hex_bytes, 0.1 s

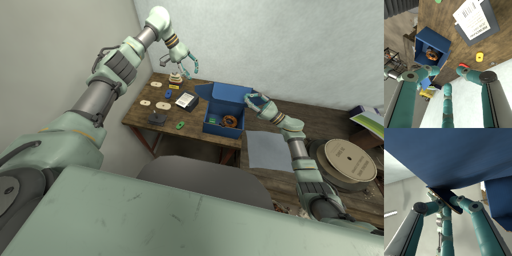R 268 453 461, -75 -14 64, -54 69 -48, 2, tips 0 -9 147, 12 5 147, -5 1 145. L -7 408 584, 49 87 -12, -61 43 67, 38, tips 0 28 147, 24 -14 146, -23 -14 147. Base. Camera 690, 0 85 53, 100 0 0

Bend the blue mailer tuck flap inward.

7E17F97FD7D5841862FFF8008008008008008008008008007FD804802800800800BAB800800800800800800800800800800800800
